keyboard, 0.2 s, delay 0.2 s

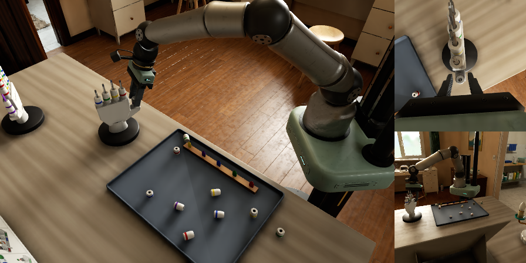R -204 620 768, -30 94 -16, -46 0 89, 36. Base. Camera 743, 0 71 70, 100 -1 0

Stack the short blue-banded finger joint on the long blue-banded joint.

> r16
